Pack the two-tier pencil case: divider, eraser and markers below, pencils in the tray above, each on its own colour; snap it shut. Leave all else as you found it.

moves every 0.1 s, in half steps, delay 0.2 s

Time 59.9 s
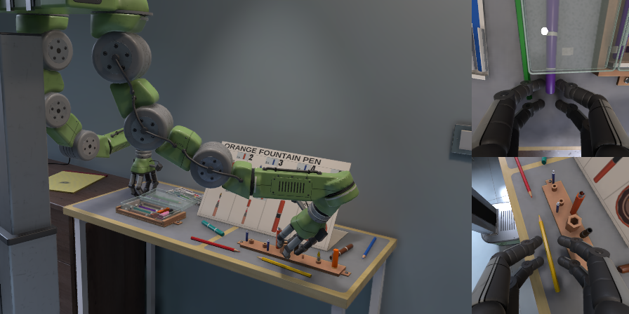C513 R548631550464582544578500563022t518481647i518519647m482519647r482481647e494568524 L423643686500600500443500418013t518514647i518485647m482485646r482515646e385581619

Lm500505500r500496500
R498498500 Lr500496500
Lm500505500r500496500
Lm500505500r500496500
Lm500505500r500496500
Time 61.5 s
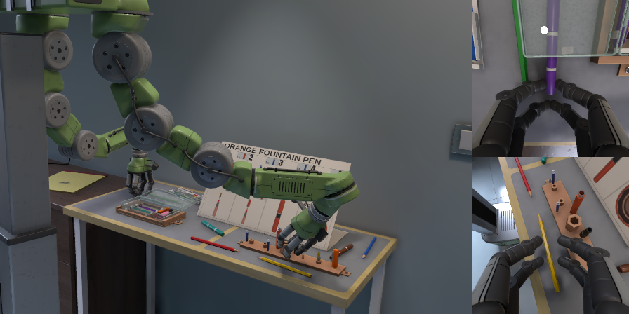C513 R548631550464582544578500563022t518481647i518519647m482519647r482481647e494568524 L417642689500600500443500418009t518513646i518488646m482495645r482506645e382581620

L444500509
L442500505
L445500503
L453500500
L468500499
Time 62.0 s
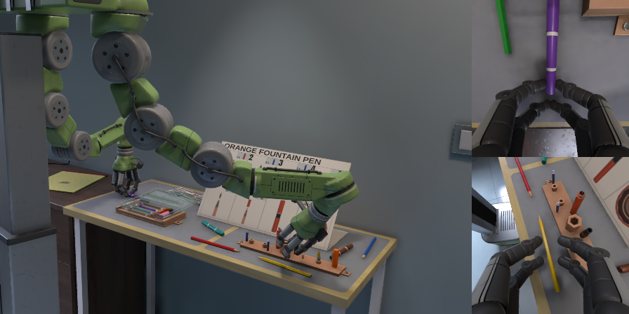C513 R548631550464582544578500563022t518481647i518519647m482519647r482481647e494568524 L402642692501600500443500418009t518513646i518488646m482495645r482506645e378582618

L484500499
hold
hold
hold
Lt500495498i500508497m500507497r500493497
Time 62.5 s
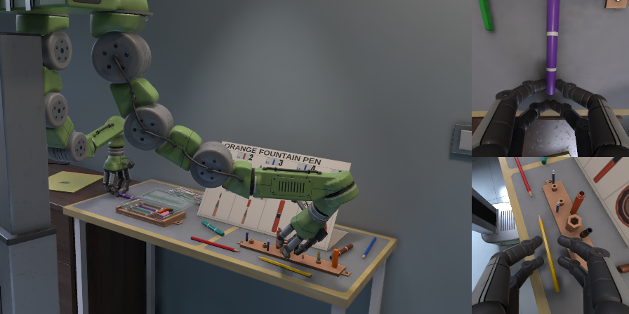C513 R548631550464582544578500563022t518481647i518519647m482519647r482481647e494568524 L397643692500600500443500418009t518513646i518488646m482495645r482506645e376582617

Lt500501500i500501500m500501500r500499500
Li500499500m500499500r500501500
Lt500501500i500498500m500499500r500501500
Lt500501500i500498500m500498500r500502500
Lt500503500i500498500m500497500r500503500
Lt500508500i500492500m500487500r500512500
Lt500506500i500494500m500487500r500512500
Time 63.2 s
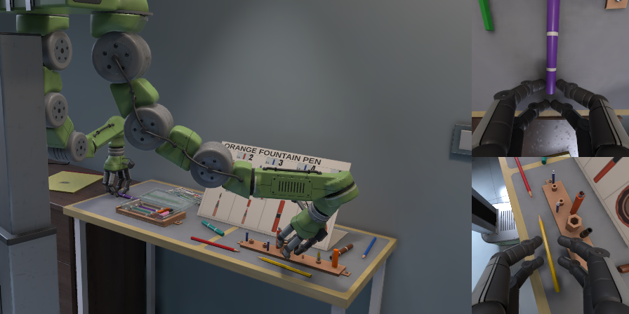C513 R548631550464582544578500563022t518481647i518519647m482519647r482481647e494568524 L397643692500600500443500418015t518516646i518485646m482492646r482509646e377582617

Lt500503500
Lm500495501r500505501
hold
Li500499500
Lm500499500
Lm500499500
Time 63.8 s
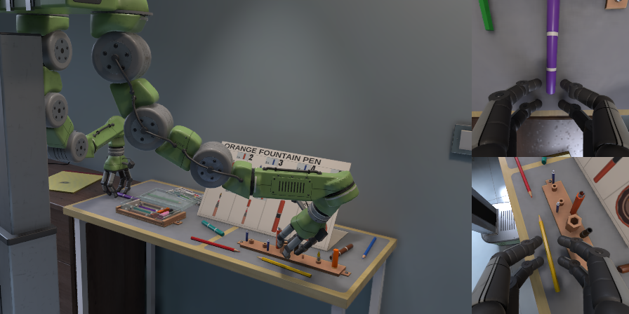C513 R548631550464582544578500563022t518481647i518519647m482519647r482481647e494568524 L397643692500600500443500418028t518522646i518478646m482479647r482521647e377582617

hold
R498506500
R498518498
R499528496 Lr500501500
R501532496 L498500500
R500532498
R498526500500500498500
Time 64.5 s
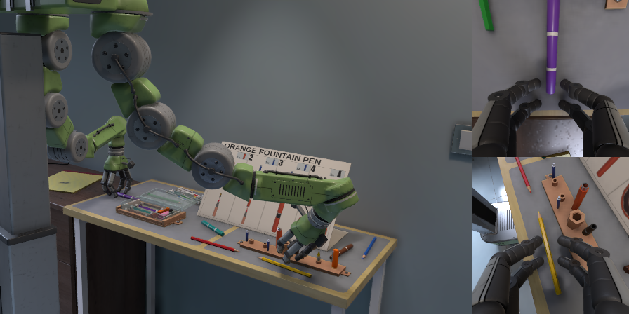C513 R548636549464582544578500563022t518481647i518519647m482519647r482481647e495569524 L397643692500600500443500418028t518522646i518478646m482478647r482522647e377582617

R498516500
R496506499
R496504499
hold
hold
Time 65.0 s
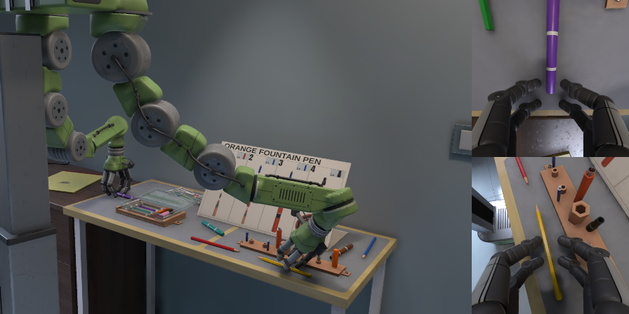C513 R548640549464582544578500563022t518481647i518519647m482519646r482481646e496569524 L396643692500600500443500418028t518522646i518478646m482478647r482522647e377582617

Rt500506500i500495500m500495500r500504500
hold
Rt500506500i500495500r500505500
Rt500506500i500495500m500495500r500505500
Rt500506500i500495500m500495500r500505500
Rt500506500i500495500m500495500r500505500
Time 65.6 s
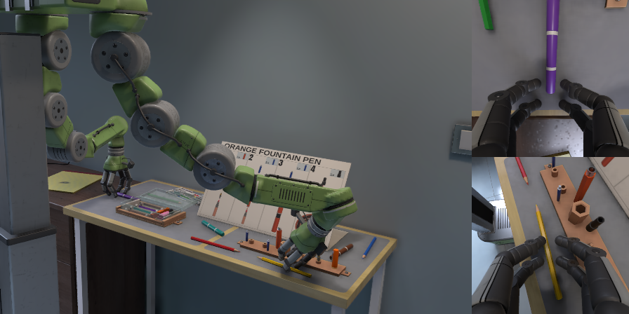C513 R548640549464582544578500563010t518488647i518514647m482515646r482482647e496569524 L396643692500600500443500418028t518522646i518478646m482478647r482522647e377582617

Rt500505500i500494500m500495500r500506500
Ri500494500m500495500
R494504497502494500500m500495500r500507500
R487502490502488500500m500495500r500507499
R485502483502484500500t500502499m500497500r500507499
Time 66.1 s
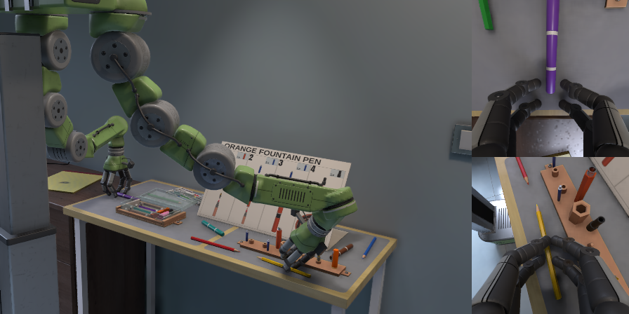C513 R548640549464582544577500563000t518494648i518508648m482508647r482484647e496569524 L396643692500600500443500418028t518522646i518478646m482478647r482522646e377582617

R483504481502482500500t500504498i500495498m500497499r500503499
R484506485500488500500t500506497i500492496m500493497r500505497
R487506490500494500500 Lm500499500
hold
hold
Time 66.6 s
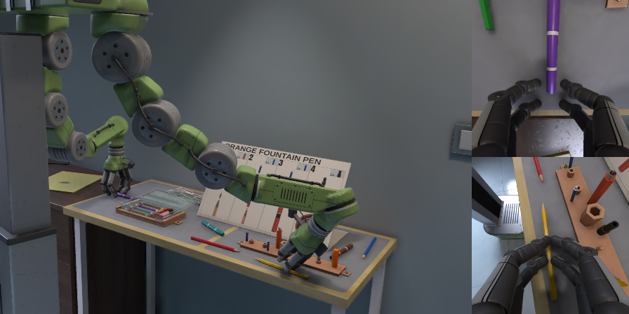C513 R546640546460582540569499572000t518495647i518507647m482507647r482489646e496569523 L396643692500600500443500418028t518522646i518478646m482478646r482522647e377582617

hold
Rt500503498i500495497m500495498r500503499
Rt500495499i500502499m500502499r500499500
Rt500488500i500510500m500510500r500494501
Rt500486500i500513500m500512500r500492501 Lr500500501
Rm500512501r500490501
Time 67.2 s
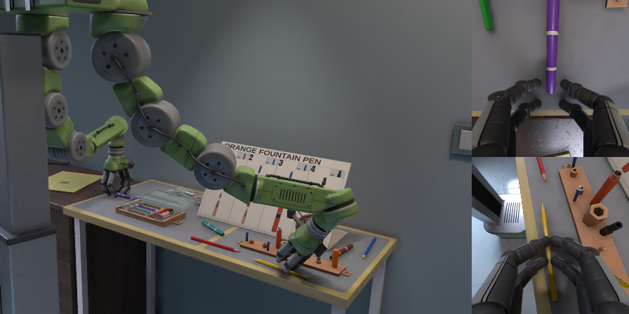C513 R545640545459582540569499573004t518490646i518510646m482509646r482489645e496569523 L396643692500600500443500418028t518522646i518478646m482478646r482522646e377582617

Rt500496500m500511501r500489502
Ri500501500m500509502r500490502
Rt500501500m500508502r500491502
Rr500491502
Rr500492502
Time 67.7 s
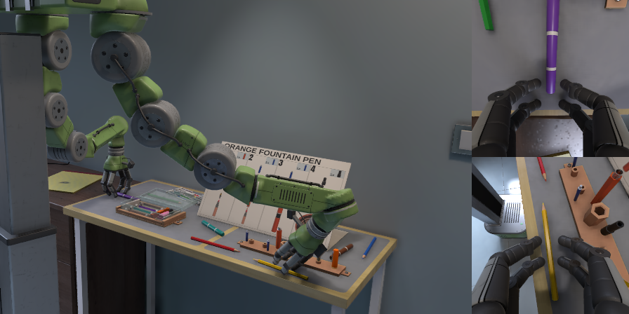C513 R545640545459582540569499573023t518480647i518519647m482519646r482482645e496569523 L396642692500600500443500418028t518522646i518478646m482478646r482522647e377582617

Lr500500499
R494502501500500502500r500494503
Rm500504502r500494503
hold
R496492501 L498488500502500500500
R495472503500502500500m500502501 L496468501e500500500
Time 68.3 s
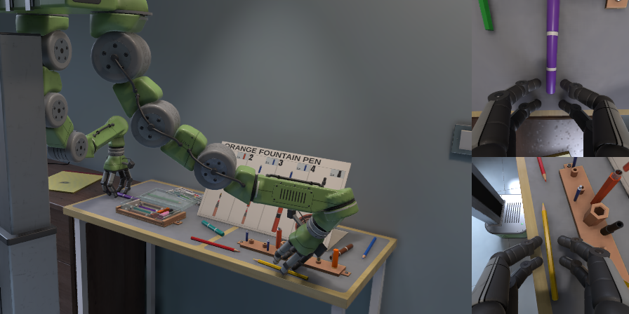C513 R545640545459582539569500573022t518481647i518519647m482522647r482480647e496569523 L397643692500600500443500418028t518522646i518478646m482478646r482522646e377582617

R504450511500510498500m500498500r500499500e483500503 L493450503506496499500e499498496
R513440520499520496500m500496499r500504499e481504505 L487440508513490496500e494496487
R519448530497528493500r500505498 L482446509517490497500e493500483
R522462536499532494500 L482462509515490496500e494504485
R526474541501534494500 L485478508512492498500
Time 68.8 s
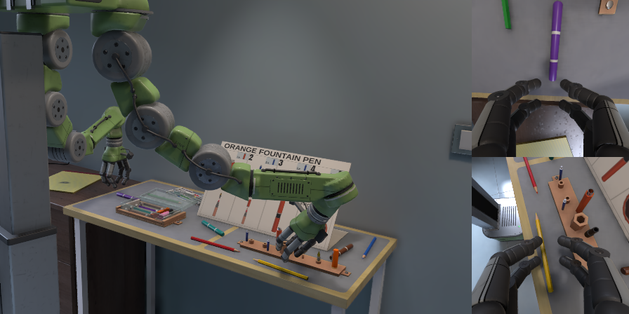C513 R548629549467584543578498563022t518481647i518519647m482521647r482478647e492569524 L395630694501600509447508416028t518522646i518478646m482478646r482522646e375582614

R528480539501536494500r500501500 L489482508512492498500
R526482537501538496500 L484476510515490496500
R525482533501536496500 L476466512521486493500
R523484530499536496500m500499500 L467450515526484492500
R522484528499536496500 L461436516526482490500
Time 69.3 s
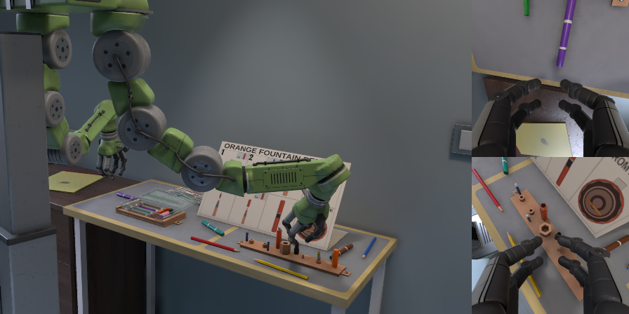C513 R556624560486585551594495534022t518481647i518519647m482520647r482480647e487572526 L390623697503597524456522413028t518522646i518478646m482478646r482522646e373583609

R522486526500536498500 L455424515526482488500
R522488526500536498500 L454418511526480490500
R520490524498536498500 L457418505526478492500
R521490522498536498500 L460424499521478493500
R523492520500538498500 L466436498517482495500
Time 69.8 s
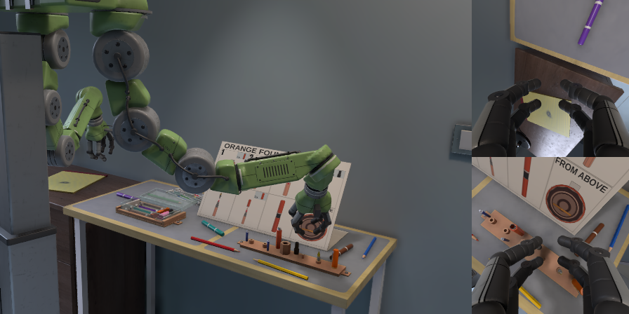C513 R563620567505586551600493501022t518481647i518519647m482519647r482480647e483574529 L379603700505588547475547415028t518522646i518478646m482478646r482522646e371582602

R523494518503538496500 L474452498513488496500
R524502516504536499500 L484474497508492499500
R528506513504536499500 L492488499
R533512509504536499500 L498498500
R536518504506536501500
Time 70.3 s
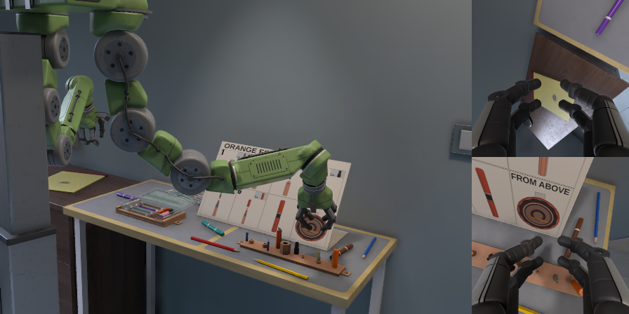C513 R571620572523585548594493467022t518481647i518519647m482519647r482480647e480575531 L374592700502583556485556419028t518522646i518478646m482478646r482522646e371581600

R539526498508534501500
R542534493508534501500
R538534490508530501500
R530528491506522501500
R517518493504514501500
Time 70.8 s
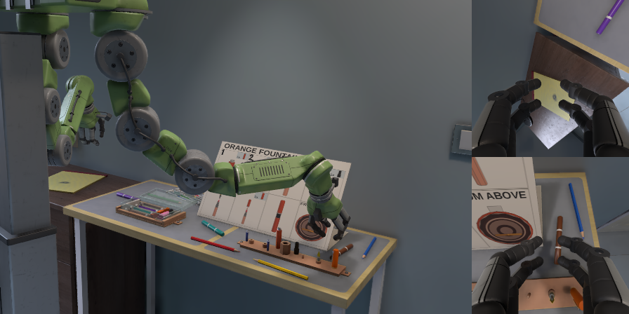C513 R582628572536583544579498439022t518481647i518519647m482519647r482480647e484575532 L374592700502583556485556418028t518522646i518478646m482478646r482522646e371581600

R507508495
hold
hold
hold
hold
hold
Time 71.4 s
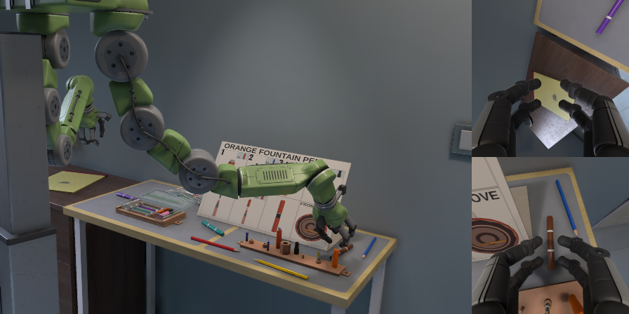C513 R585630571538582543575500434022t518481647i518519647m482519647r482480647e485575532 L374592700502583556485556418028t518522646i518478646m482478646r482522646e371581600

R496498499
hold
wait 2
R498512498t500497500i500503500m500503500r500498500
R500526498
R501534496r500498500
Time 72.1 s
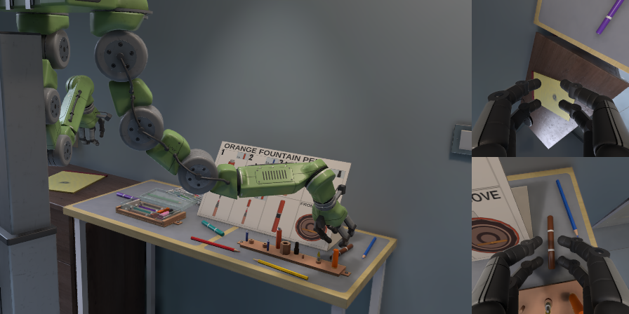C513 R585631571538582543575499434023t518480647i518520647m482520647r482480647e485575532 L374592700502583556485556418028t518522646i518478646m482478646r482522646e371581600

R501532496502500500500
R498530498
R498522500500500500500
R496512499
hold
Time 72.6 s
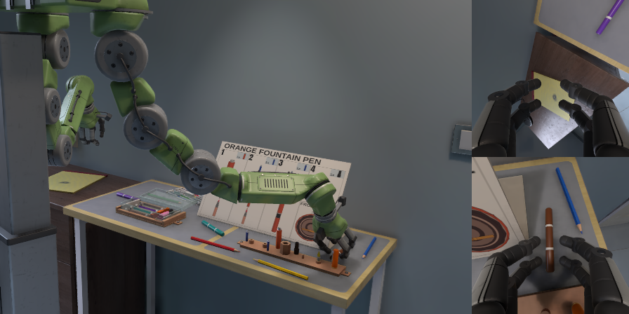C513 R585640571537582544576500434028t518478647i518522647m482522647r482478647e486575532 L374592700502583556485556418028t518522646i518478646m482478646r482522646e371581600

hold
hold
R498502500t500503500i500497500m500497500r500503500
Rt500505500i500495500m500495500r500505500
Rt500505500i500495500
Rt500505500i500495500m500495500r500505500
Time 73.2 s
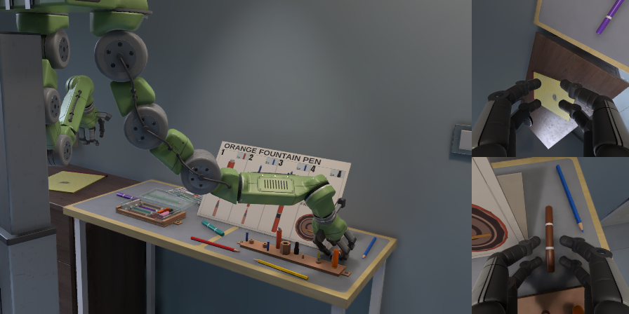C513 R585640571538582543576500434025t518480647i518521647m482521647r482479647e487575532 L374592700502583556485556418028t518522646i518478646m482478646r482522646e371581600

Rt500505500i500495500m500495500r500505500
Rt500505500i500495500m500495500r500505500
Rt500505500i500495500m500494500r500505500
Rt500505500i500495500m500494500r500505500
Rt500505500i500495500m500499500r500501500
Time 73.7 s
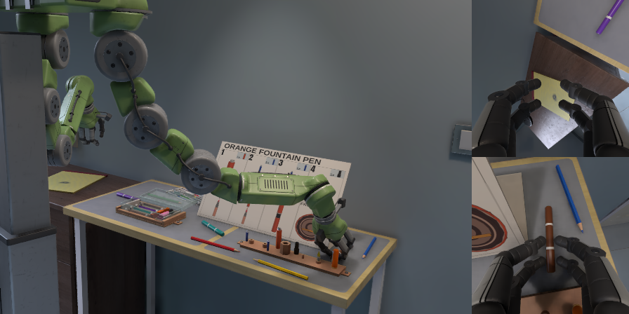C513 R585640571538582543575500434009t518488647i518513647m482516647r482486647e487575532 L374592700502583556485556418028t518522646i518478646m482478646r482522646e371581600

Rt500505500i500495500
R498502498t500504500i500495500
R502500486t500502498i500496497m500492497r500507497
R506500475t500506496i500490494m500486495r500513495
R507500471t500502498i500496498m500493498r500507498
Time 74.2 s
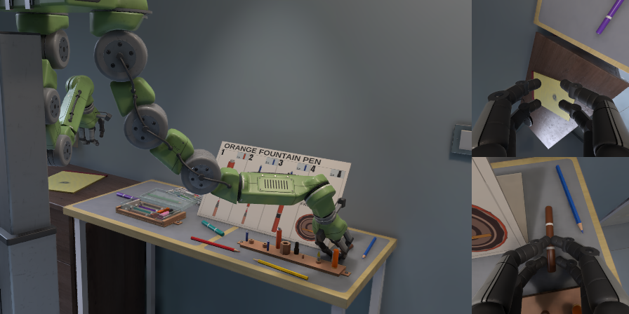C513 R585640570538582543576500434000t518494647i518508647m482515647r482487647e487575532 L374592700502583556485556418028t518522646i518478646m482478646r482522646e371581600

R507502473i500497499r500507498
R503502482
hold
hold
hold
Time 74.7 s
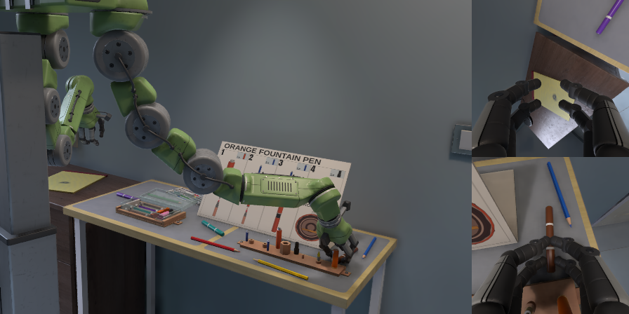C513 R587640565537582544576500434000t518494646i518507646m482513647r482487647e488574530 L374592700502583556485556418028t518522646i518478646m482478646r482522646e371581600

Rt500501499i500498499m500495498r500506498
Rt500494500i500505500m500500499r500500499
Rt500487501i500512501m500506500r500493500
Rt500486501i500514501m500508500r500491500
Rm500509500r500491500
Rm500508501r500491501
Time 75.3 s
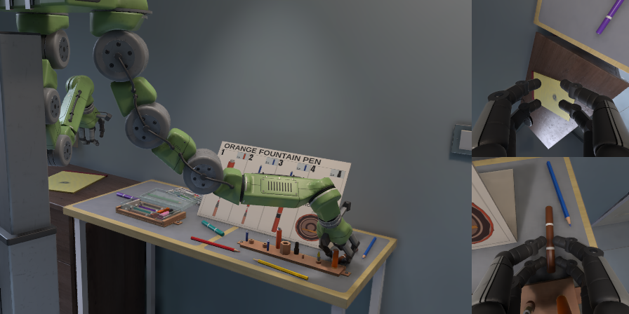C513 R587640564537582543575500434018t518482647i518516647m482516646r482484646e488574530 L374592700502583556485556418028t518522646i518478646m482478646r482522646e371581600

Rm500507501r500493501
Rr500494501
Rm500505501
hold
Rm500503501
Rr500498501
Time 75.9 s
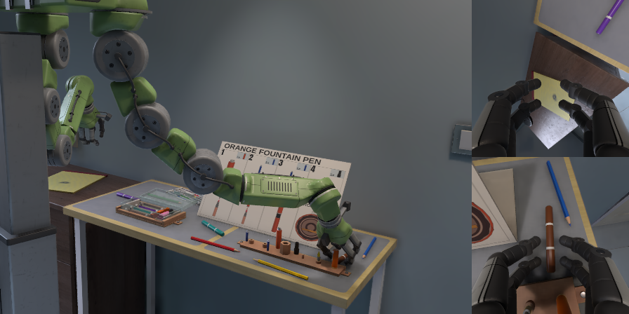C513 R587640564537582543576500434027t518478647i518521647m482524646r482476646e488574530 L374592700502583556485556418028t518522646i518478646m482478646r482522646e371581600

hold
R498492500m500502502
R498474502r500499501
R503458505m500499500r500501500
R508452511500500502500m500497499r500503500
R515462519m500497499
R522482528497500504500
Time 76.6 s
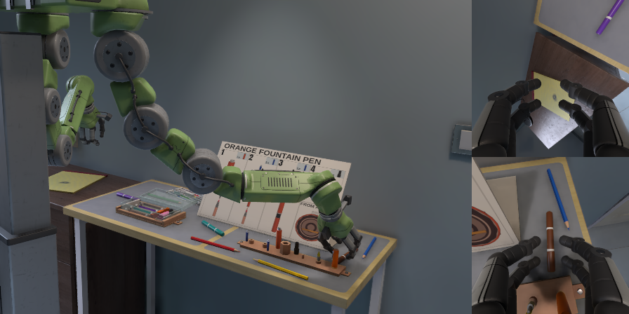C513 R588633566537582543575501434027t518478647i518521647m482524647r482476647e489573531 L374592700502583556485556418028t518522646i518478646m482478646r482522646e371581600

R520500526495500503500
R517498517496500501500
R512496514496498501500
R512490516
R508490513498498500500
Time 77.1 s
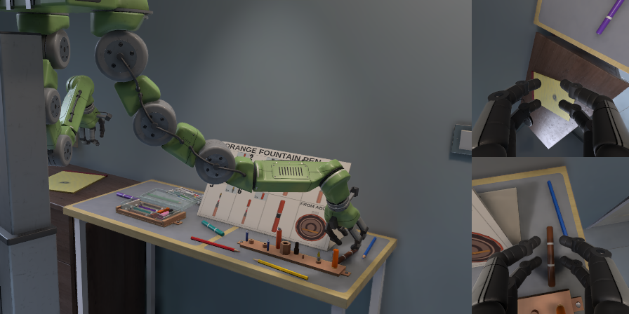C513 R593631571535585541576500435027t518478647i518521647m482523647r482478647e496567534 L374592700502583556485556418028t518522646i518478646m482478646r482522646e371581600

hold
R498498502
hold
hold
R498512498
R500526498
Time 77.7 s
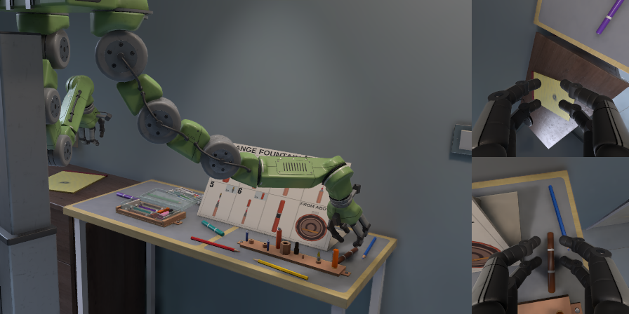C513 R595631573534585540576500435027t518478647i518521647m482523647r482478647e498566535 L374592700502583556485556418028t518522646i518478646m482478646r482522646e371581600

R500532498
R498532498
R496530497
R496522497
R498510500
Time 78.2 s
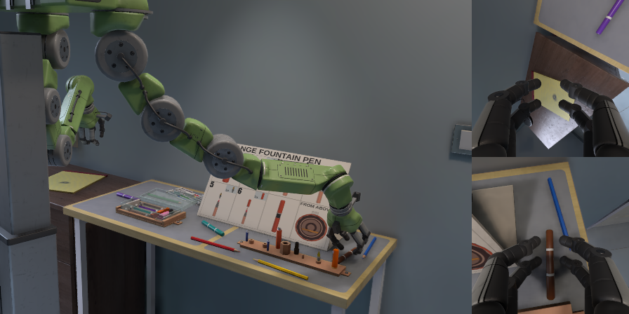C513 R595638573534585540576500436027t518478647i518521647m482523647r482478647e500565535 L374592700502583556485556418028t518522646i518478646m482478646r482522646e371581600

R496502499
R496502499
hold
Rt500503500i500497500m500497500r500503500 Lt500499500i500501500m500501500r500499500
Rt500505500i500494500m500495500r500505500 Lt500497499i500504499m500505499r500496499
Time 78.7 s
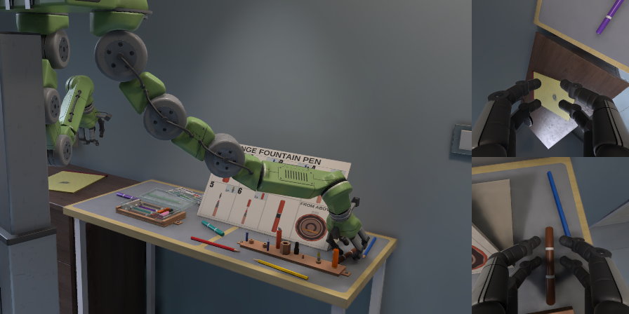C513 R595640573534585540576500435027t518478647i518521647m482523647r482478647e500565535 L374592700502583556485556418028t518522646i518478646m482478646r482522646e371581600

Rt500505500m500495500 Lt500499500i500501500m500501500r500499500
Rt500505500i500494500m500494500r500506500 Lt500498499i500504499m500504499r500496499
Rt500505500i500494500m500494500r500506500 Lt500501501i500499501m500499501r500501501
Rt500505500i500494500m500494500r500506500
Rt500505500i500494500m500494500r500506500
Rt500505500i500494500m500494500r500506500 Lm500499500
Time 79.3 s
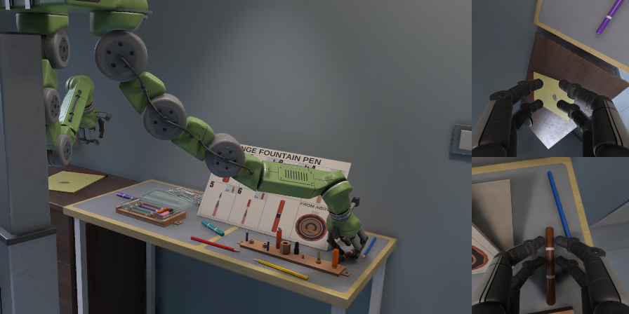C513 R595640573534585540576500435010t518487647i518513647m482515647r482484647e500565536 L374592700502583556485556418024t518520646i518480646m482480646r482519646e371581600

Rt500505500i500494500m500499500r500501500 Lr500501500
Rt500505500m500500499r500501499
R498500500t500502498i500495497m500492497r500508497
R496480499t500506496i500490494m500486495r500514495
R494454501t500502498i500495497m500492497r500509497
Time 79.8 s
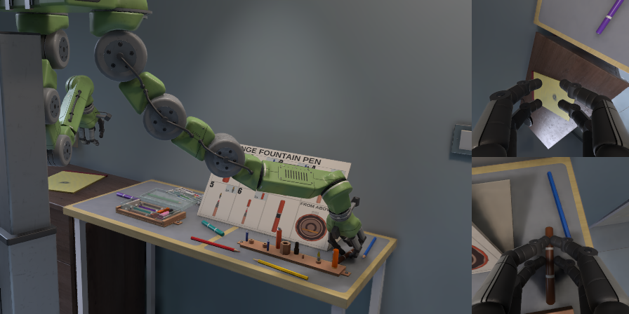C513 R595640573534585540576500435000t518493647i518506647m482512647r482485647e500565535 L374592700502583556485556418025t518521647i518480647m482479647r482521647e371581600

R485428506497502493500
R473416514494504489500
R458410521490504484500e436534510
R449406528487504482500e429534513
R440410531485504481500t500502499i500497498e433528515
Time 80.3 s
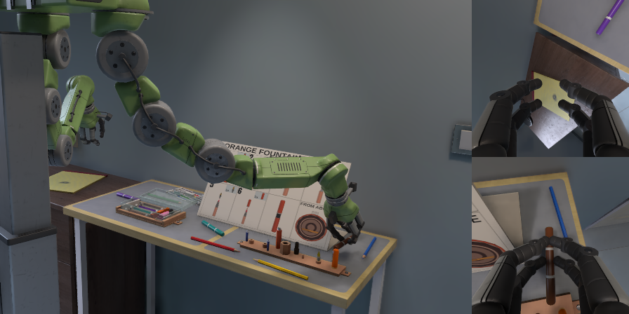C513 R591625575540584537575493434000t518493646i518505646m482512647r482486647e488571536 L374592700501583556485556419025t518521647i518480647m482479647r482521647e371581600

R434416534485502481500
R423432538484494487500
R414448543485486493500
R408468544486476502500
R403488545487470508500
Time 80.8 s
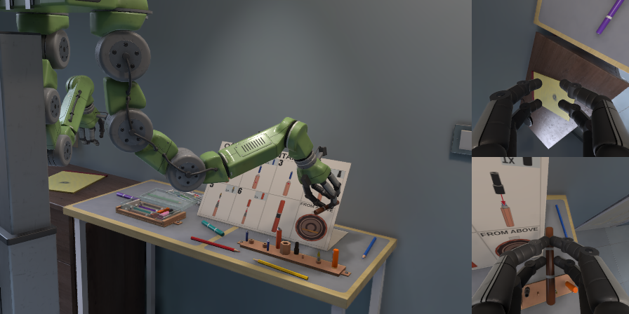C513 R574603583553581526573473437000t518493646i518506646m482512647r482486647e471576539 L374592700501583556485556418025t518521647i518480647m482479647r482521647e371581600

R401498545488466510500
R399504544490466513500
R399506546492464513500
R401504547494464511500
R401504545494462511500
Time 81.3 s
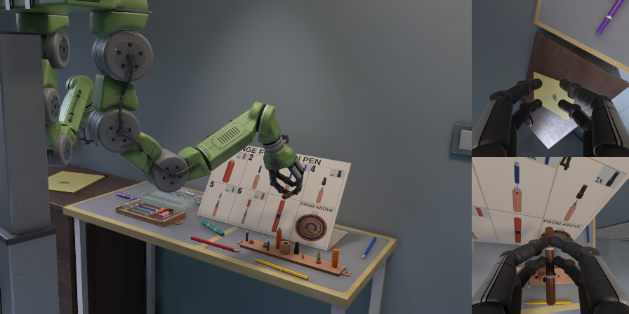C513 R547601595540587530589472463000t518493646i518506646m482512647r482486647e461577539 L374592700502583556485556418025t518521647i518480647m482479647r482521647e371581600

R399506544496462512500e478502500
R399510544496464513500i500496499e480502501
R399510546496464513500e481500503
R399512546496464513500e487498506
R401516545496464513500
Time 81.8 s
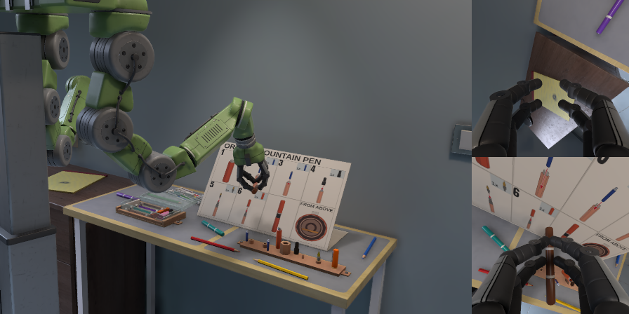C513 R520603607521591535598480495000t518493646i518506646m482512647r482486647e455577538 L374592700502583556485556418025t518521647i518480647m482479647r482521647e371581600

R402516543495464515500
R400518542495466517500
R400520542495466517500
R402522543495466517500
R402522543495468519500
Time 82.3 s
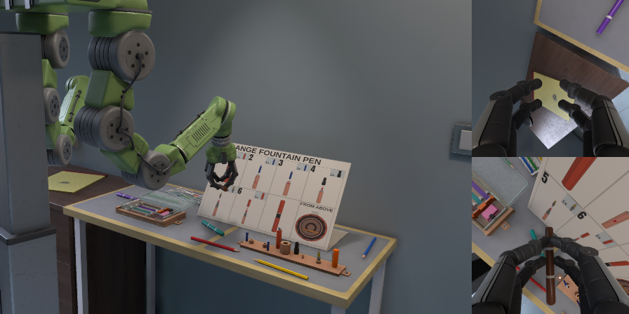C513 R493607619498594533596492527000t518493646i518506646m482512647r482486647e452576541 L374592700502583556485556418025t518521647i518480647m482479647r482521647e371581600

R402526543494468521500
R402528543494468521500e502498535
R402530541494470523500e503498541
R402530541494472525500e503496545
R404532541494472525500e502496549 Le500498502
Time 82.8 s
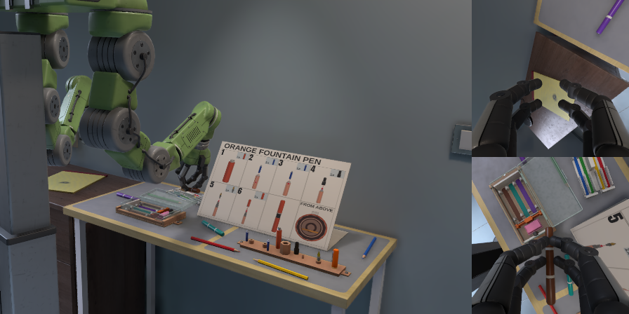C513 R466614630474594524584510554000t518493646i518506646m482512647r482486647e451575549 L374592700502583556485556418025t518521647i518480647m482479647r482521647e371582600

R404534539493472527500
R406534539495472528500
R411532538495476528500
R418530533496478526500
R435522526499484520500
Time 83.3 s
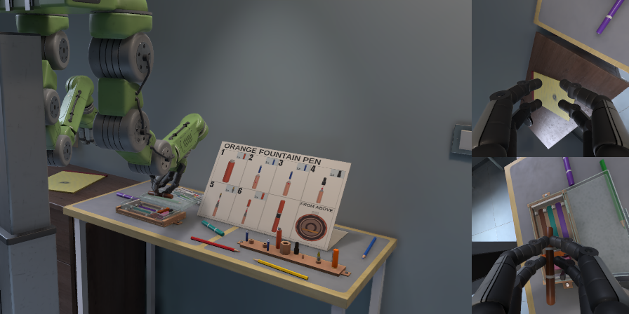C513 R440623641448585507563532571000t518493646i518506646m482512647r482486647e451572563 L373592701502583556485556418025t518521647i518480647m482479647r482521647e371582600

R457514517502490514500
R479508507501494508500
hold
hold
R500498498502502500500
